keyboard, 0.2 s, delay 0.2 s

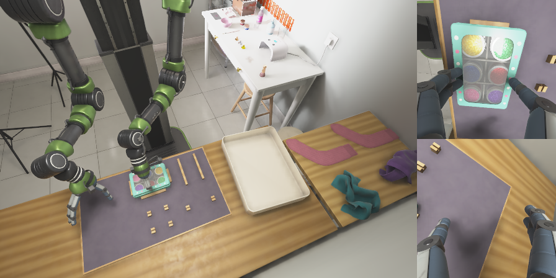R -422 827 218, 10 82 -57, -58 -42 -70, 126, tips 0 -75 145, 12 74 146, -12 74 146. L -247 888 367, -1 100 2, 36 2 -93, 81, tips 0 49 145, 12 -50 146, -12 -50 146. Base. Camera 1751, 2 84 55, 100 -3 0

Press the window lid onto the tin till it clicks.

R> f1 s1 L> d3 r25 w5 k1 z37 thumb 0 20 -1 index 0 -21 -1 middle 0 -19 0
